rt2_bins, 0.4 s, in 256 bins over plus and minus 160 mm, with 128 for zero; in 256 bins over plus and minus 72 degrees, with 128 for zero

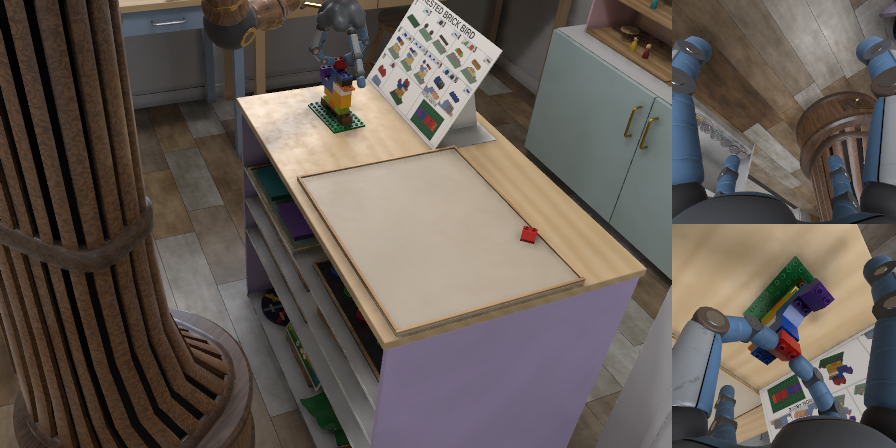R 721 -175 938, 0 -1 -100, 82 -58 0, 25, tips 0 -22 162, 116 0 177, 0 23 162, -122 0 175. L 429 493 640, 0 0 -100, 85 -53 0, 195, tips 0 110 179, 110 0 179, 0 -110 179, -110 0 179. Base. Camera -848 -930 1787, 71 33 -62, 46 -89 5

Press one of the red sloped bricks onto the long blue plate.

0 128 128 123 128 128 128 241 128 128 128 128 128 128 128 128 128 128 128 128 128 128 128 128 128 128 0 128 128 128 128 128 128 128 128 128 128 128 128 128 128 128
